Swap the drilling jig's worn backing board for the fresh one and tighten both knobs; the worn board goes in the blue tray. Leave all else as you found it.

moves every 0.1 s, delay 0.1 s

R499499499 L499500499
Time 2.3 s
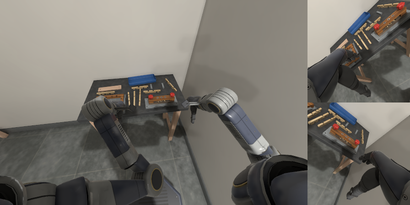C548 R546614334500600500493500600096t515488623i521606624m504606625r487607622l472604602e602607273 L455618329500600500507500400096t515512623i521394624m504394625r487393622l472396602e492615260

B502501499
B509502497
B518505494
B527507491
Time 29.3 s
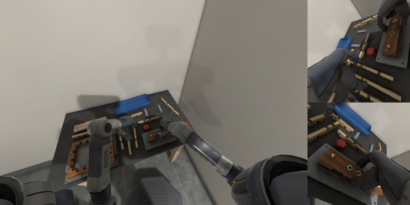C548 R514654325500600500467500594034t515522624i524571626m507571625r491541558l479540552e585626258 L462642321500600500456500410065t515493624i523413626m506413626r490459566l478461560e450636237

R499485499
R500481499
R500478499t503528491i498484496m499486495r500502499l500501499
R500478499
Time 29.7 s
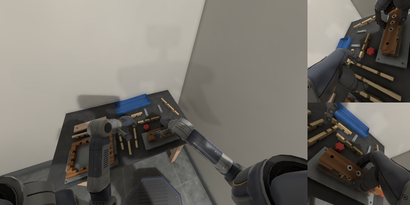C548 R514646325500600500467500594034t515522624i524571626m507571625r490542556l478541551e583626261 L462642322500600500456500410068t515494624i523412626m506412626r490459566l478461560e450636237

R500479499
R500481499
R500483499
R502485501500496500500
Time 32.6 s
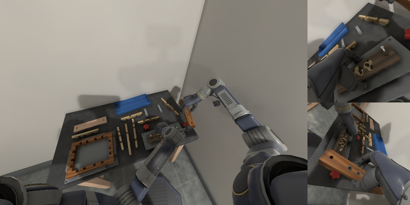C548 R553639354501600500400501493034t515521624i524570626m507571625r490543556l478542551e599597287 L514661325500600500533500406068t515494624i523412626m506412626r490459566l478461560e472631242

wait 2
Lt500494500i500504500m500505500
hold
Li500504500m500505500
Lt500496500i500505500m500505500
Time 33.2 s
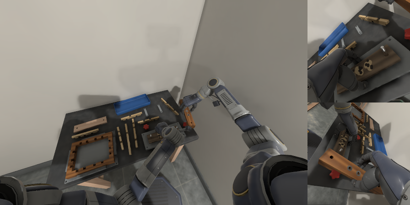C548 R553639354501600500400501493034t515521624i524570626m507571625r490543556l478542551e599597287 L514661325500600500533500406059t515490624i523415626m506416626r490459566l478461560e472631242

Lt500496500m500505500
Lt500496500i501505500m500505500
Lt500501500i501505500m500500499
Lt500493500i500503500m500504499
Lt502476496i499510499m500512497r500500498l501499498
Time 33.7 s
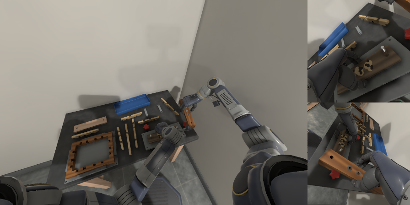C548 R553639354501600500400501493034t515521624i524570626m507571625r490543556l478542551e599597287 L514661325500600500533500406054t515488625i524420626m506419625r490459566l478461560e472631242

Lt503460489i498518497m500520495r500500497
Lt504456486i498521496m500522494l501500497
Lt504456485i498524495m499524493r500500497l501500497
Rt505529491 Lr500500497
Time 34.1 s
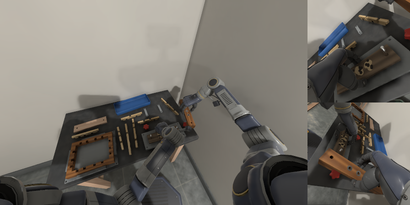C548 R553639354501600500400501493034t515521624i524570626m507571625r490543556l478542551e599597287 L514661325500600500533500406050t515485624i524420626m506420625r490459562l479461557e472631242

Ll500500498
Lr500500497l500500498
L499498499
L499495499r500499497l500499498
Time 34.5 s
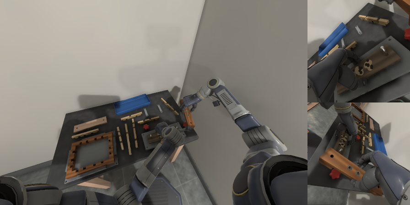C548 R553639354501600500400501493034t517521624i524570626m507570625r490543556l478542551e599597287 L514661325500600500533500406049t515485625i524420626m506420625r490460559l479461554e472631242

L499489499
L500483499
L500477499r499499498l500499498
L499474499
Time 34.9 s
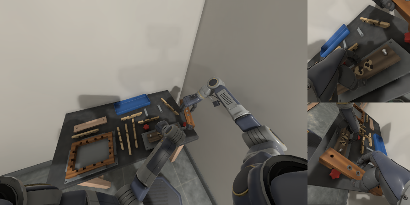C548 R553639354501600500400501493034t517521624i524570626m507570625r490543556l478542551e599597287 L514654325500600500533500406049t515485625i524420626m506420625r490459557l479459552e474630243

L499474499
L499475499
Rt502529491 L499477499e512494501
L499481499
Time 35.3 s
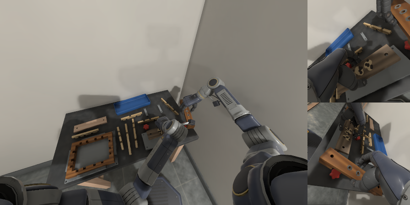C548 R553639354501600500400501493034t517521624i524570626m507570625r490543556l478542551e599597287 L514644325501600500533500406049t516485625i524420626m506420625r490458556l478459551e479628244

L496484503
L487486512500499500500
L476491524
L466497536501498500500
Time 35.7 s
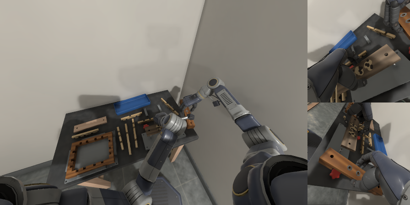C548 R553639354501600500400501493034t516521624i524570626m507570625r490543556l478542551e599597287 L508638331500600500534500406049t516485625i524420626m506420625r490458556l478459551e481626248

L460501543501497500500
L457502544500498500500
R499498498 L457502544500498500500
L457502545501498500500
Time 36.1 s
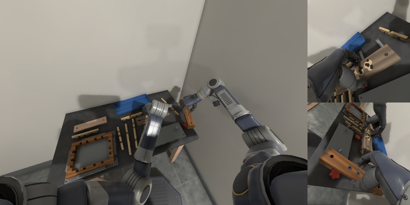C548 R553639354501600500400501493034t516521624i524570626m507570625r490543556l478542551e599597287 L491639350500600499537499407049t516485625i524420626m506420625r490458556l478459551e481624258

L458501545501498500500e500487531
L457502545501498500500e499485533
L457502545501498500500
R499499499 L457502545501498500500
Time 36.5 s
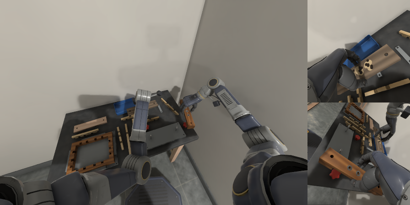C548 R553639354501600500400501493034t516521624i524570626m507570625r490543556l478542551e599598287 L472641370500600499540499408049t516485625i524420626m506420625r490458556l478459551e480617273

L458501544501498500500
L459501544501497500500
L465507538
L474516527
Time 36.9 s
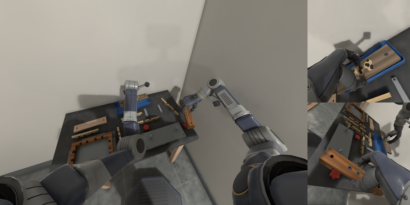C548 R553639354501600500400501493034t516521624i524570626m507570625r490543556l478542551e600598287 L455642389500600499543499410049t516485625i524420626m506420625r490458556l478459551e473608289

L484520516501499500500
L493518507
L499513501
L500506498
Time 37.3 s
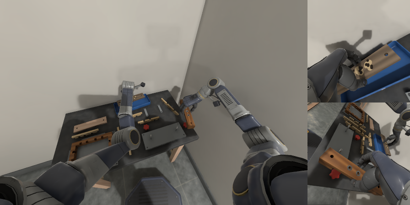C548 R553639354501600500400501493034t516521624i524570626m507570625r490543556l478542551e600598287 L451650393500600499544499410049t516485625i524420626m506420625r490458556l478459551e468607292

L500500498501500500500
hold
hold
Rt501529491 L502510496500501500500
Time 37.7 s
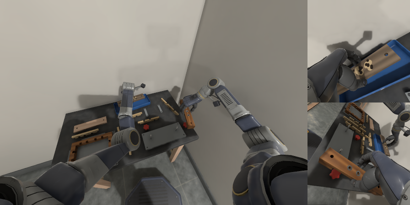C548 R553639354501600500400501493034t516521624i524570626m507570625r490543556l478542551e600598287 L451651393500600500544500410049t516485625i524420626m506420625r490458556l478459551e468608291

L504521494
L503526495
L500523498
L499518499
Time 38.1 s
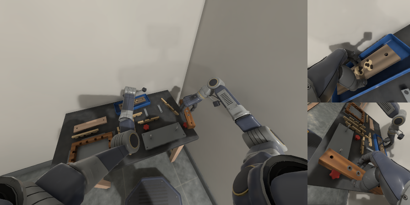C548 R553639354501600500400501493034t515521624i524570626m507571625r490543556l478542551e600598287 L452661392500600500543500410049t516485625i524420626m506420625r490458556l478459551e467611289

L499513498
L499506498
hold
hold
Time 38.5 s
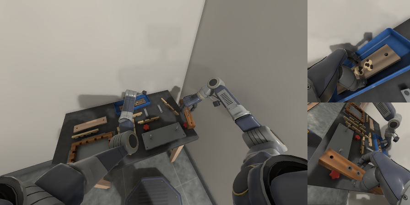C548 R553639354501600500400501493034t515521624i524570626m507571625r490543556l478542551e600598287 L452664392500600500543500410049t516485625i524420626m506420625r490458556l478459551e466611289

Lt502457485m500524493r500499500l500499500
hold
L499499499t501477495i499512498m500512497
L499500499t501500500i500499500m499500500r500501500l500501500
Lt501501500i500498500m499499500
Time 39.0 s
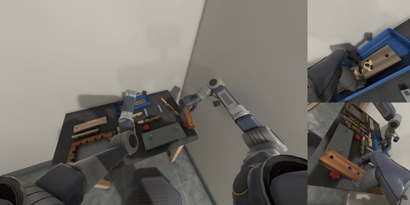C548 R553639354501600500400501493034t515521624i524570626m507571625r490543556l478542551e600598287 L452665392500600500543500410050t514486624i524421626m506420626r490457556l478458551e466611289

Lt501502500i500497500m499497500
Rt504529491 Lt501502500i500496500m500497500
Lt501506500i500495500m500495500r500501502l501500501
L500494498t501505500i500497500m501494500r500501504l502502503
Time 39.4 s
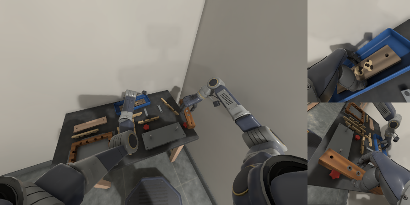C548 R553639354501600500400501493034t515521624i524570626m507571625r490543556l478542551e600598287 L452665392500600500543500410056t515488624i524416626m506418626r490459556l478459551e466611289

L500485498i500501500r500501507l501502505e506496501
L499471499i500503500m501494500l500501503
L499460499t500498500i500499500m500501500r500500506l500500506
L496458496500501500500t500486499i499504500m500508499r500500502l501500503
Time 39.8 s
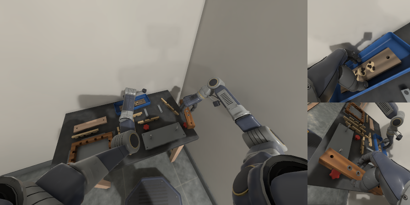C548 R553639354501600500400501493034t516521624i524570626m507570625r490543556l478542551e600597287 L452656392500600500543500410063t516492624i524416626m507412626r490460563l478461556e469609290

L491465493t499497500i500501500m500503500r500500503l501500503
L481478487t500491499i499506499m500505499r500500501
L469491480500501499500t500505500i500499500m500499500l500500501
L458499473t500504500
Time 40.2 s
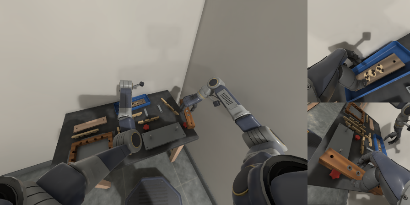C548 R553639354501600500400501493034t516521624i524570626m507570625r490543556l478542551e599597287 L447643388500600500542500409050t515484624i523420625m507418625r490460566l479461559e469611288

L451500468500501500500
L449501466e489513490
L449501467499501500500
L449500467
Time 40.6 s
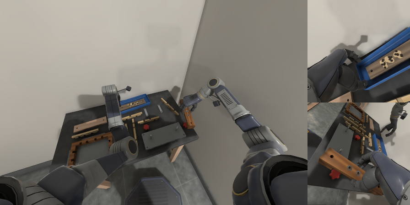C548 R553639354501600500400501493034t516521624i524570626m507570625r490543556l478542551e600598287 L426644375500600501541501409057t515489624i524417626m507417625r490460566l479461559e464618283

L449501467500501500500
L449501467500501500500
L449501467500501500500
L449500467500501500500
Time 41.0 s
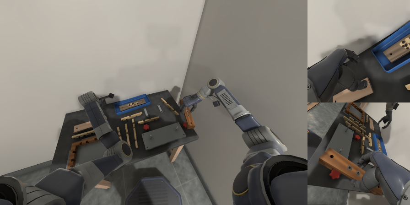C548 R553639354501600500400501493034t516521624i524570626m507570625r490543556l478542551e600598287 L404644361500600501539500408057t515489624i524417626m507417625r490460566l479461559e456622280

L451500468500501500500e481500505
L458504472500501500500e483499505
L468511478
L479516486
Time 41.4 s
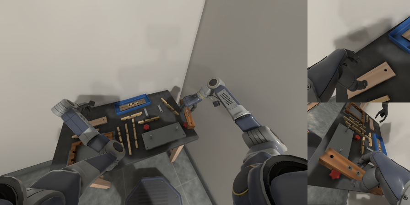C548 R553639354501600500400501493034t516521624i524570626m507570625r490543556l478542551e600598287 L385645349500600501537501407057t515489624i524417626m507417625r490460566l479461559e449622281

L491516493
L497511497500500500500
L500505499
hold
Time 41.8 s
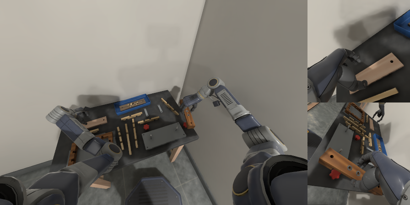C548 R553639354501600500400501493034t516521624i524570626m507570625r490543556l478542551e600598287 L381651346500600500537500407057t515489624i524417626m507417625r490460566l479461559e448624279

hold
hold
L502510499t500506500i500495500m500495500
L504521498500499500500
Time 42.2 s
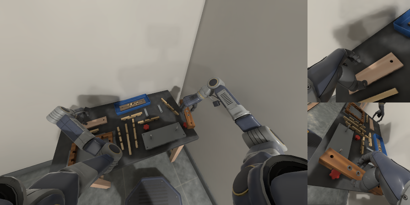C548 R553639354501600500400501493034t516521624i524570626m507570625r490543556l478542551e600597287 L381653346500600500537500407059t515490624i524416626m507416625r490460566l479461559e448624279

L504526498
L502525499
L501520499
L500514499
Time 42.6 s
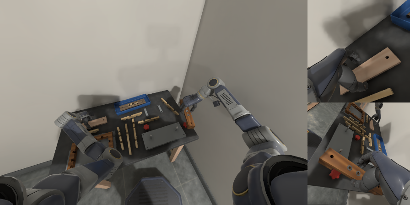C548 R553639354501600500400501493034t516521624i524570626m507570625r490543556l478542551e600598287 L382664346500600500538500408067t515494624i524412626m507412625r490460566l479461559e449627274

L500506499
L500502499
hold
hold
Lt500494500i500503500m500504500
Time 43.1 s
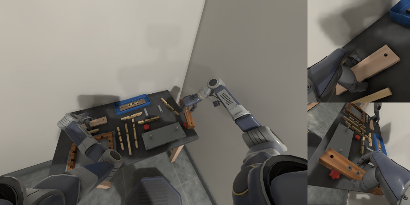C548 R553639354501600500400501493034t516521624i524570626m507570625r490543556l478542551e600598287 L382666346500600500538500408067t515494624i524412626m507412625r490460566l479461559e449627273

Li500504500m500505500
Lt500494500m500505500
Lt500495500i500504500m500505500
Lt500496500i500504500m500505500
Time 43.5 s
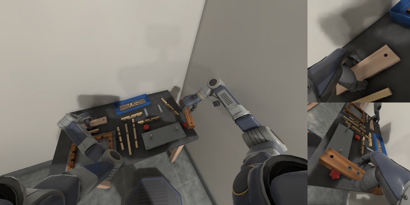C548 R553639354501600500400501493034t516521624i524570626m507570625r490543556l478542551e600598287 L382666346500600500538500408056t515488624i524416626m507418625r490460566l479461559e449627273

Lt500496500i500505500m500505500
Lt500501500i500505500m500499500
Lt500493499i500503499m500503499
Lt502475496i499510499m499511498r500499498l500500498
Lt503459489i499518497m499519495r500500497
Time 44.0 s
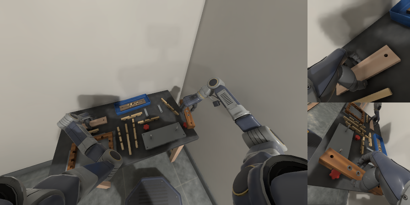C548 R553639354501600500400501493034t516521624i524570626m507570625r490543556l478542551e600598287 L382666346500600500538500408052t515486624i524420625m506420625r490460565l479461559e449627273

Rt502529491m499487496 Lt504457486i498521496m499521494l501500497
Lt504456485i498524495m500523493r500500497
L500497499r500500497l501499497
L500487499m499524493
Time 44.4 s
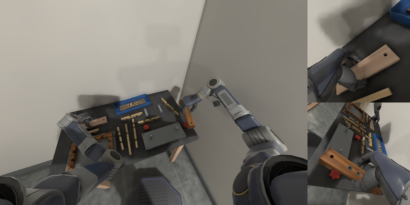C548 R553639354501600500400501493034t515521624i524570626m506571626r490543556l478542551e600598287 L383665346500600500538500408050t515484624i524420625m507420625r490460562l479461556e449627273

L500474499r500500497l500500498
L502460499l500500498e502491515
L507452498e504489517
L521459495m500523493r500499498l500499498
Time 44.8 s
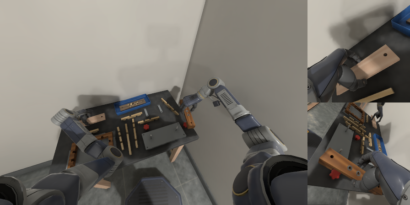C548 R553639354501600500400501493034t515521624i524570626m506571626r490543556l478542551e600598287 L384650346500600501538501408049t515485624i523420625m506420625r490460559l479460553e450624278

L536472493
R500499498500500501500 L548486491499501500500
L554496490r500499498l500499499
R500499499500500500500 L557500489
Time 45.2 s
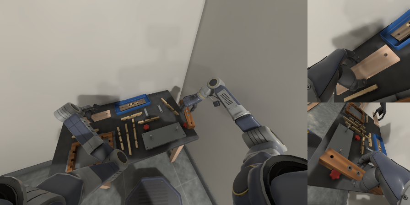C548 R553639354500600500400500493034t515521624i524570626m506571626r490543556l478542551e600598287 L403643343500600500538500407049t515485624i524420625m507420625r490459557l478459552e457628269

L558500490500501499500e513511464
L557500490r499498499e508509466
L557500490e502508469
L557500489499501500500e499507473
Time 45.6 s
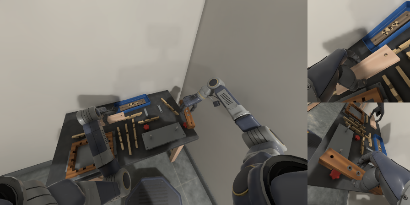C548 R553639354500600500400500493034t515521624i524570626m506571626r490543556l478542551e600598287 L429643339500600501537500407049t515485624i524420625m507420625r490457556l478458551e460633253

L556500489e498505479
L556500490500501499500e499503484
L557500490500501499500
L557499490
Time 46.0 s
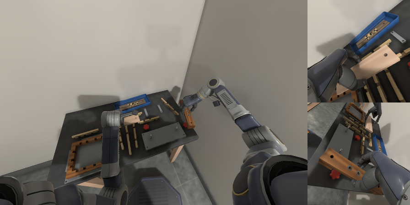C548 R553639354500600500400500493034t515521624i524570626m506571626r490543556l478542551e600598287 L454643335500600500536500407049t515485624i524420625m507420625r490457556l478458551e459635245

L557499490500501500500
L557500490
L557500489499501499500
L556499489
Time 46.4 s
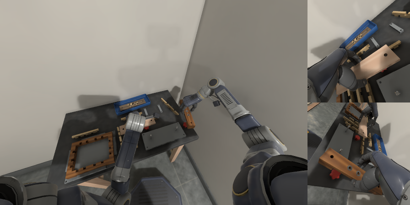C548 R553639354500600500400500493034t515521624i524570626m506571626r490543556l478542551e599598287 L479643331500600500535500406049t515485624i524420625m507420625r490457556l478458551e463634244

L556499490500501500500e523492502
L555499490e525491501
L551499490500501499500e524491502
L543499491
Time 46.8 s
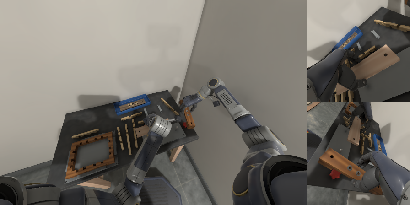C548 R553639354500600500400500493034t515521624i524570626m506571626r490543556l478542551e599598287 L503643327500600500534500406049t515485624i524420625m507420625r490457556l478458551e473631245

L534500493500501500500
L522503496500501500500
L511506497
L503504498
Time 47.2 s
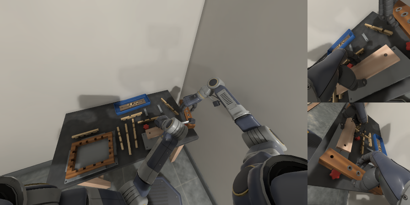C548 R553639354500600500400500493034t515521624i524570626m506571626r490543556l478542551e599598287 L514644325500600500533500406049t515485624i524420625m507420625r490457556l478458551e477628245

hold
L499499499
hold
L500500499
L500505499
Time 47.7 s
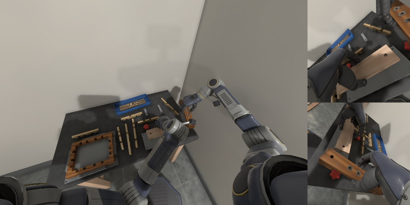C548 R553639354500600500400500493034t515521624i524570626m506571626r490543556l478542551e599598287 L514645325500600500533500406049t515485624i524420625m507420625r490457556l478458551e477629245

L500509500
L499509500
L499507499
L499504499500500500500
